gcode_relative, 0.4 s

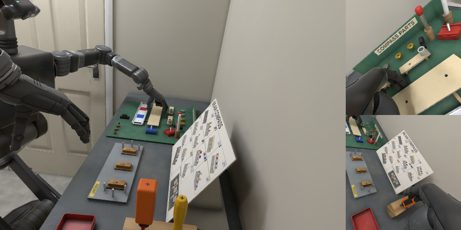R 520 -342 328, 0 0 -100, 63 78 0, 96, tips 15 -12 123, 21 106 124, 4 106 125, -13 107 122, -28 104 102. L 442 478 32, 0 0 -100, -96 -26 0, 66, tips 15 -7 124, 23 -87 126, 6 -87 125, -10 -40 66, -22 -39 60. Base. Camera 846 -651 593, -23 87 -43, 94 31 11

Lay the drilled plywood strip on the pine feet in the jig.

T2 G91 G1 X0.1 Y0.2 Z-4.5 A0.0 B0.0 C0.0 S63.9
T2 M100 (thumb) -0.1 -3.0 0.0
T2 M100 (index) 0.0 2.3 0.0
T2 M100 (middle) 0.0 2.2 0.5
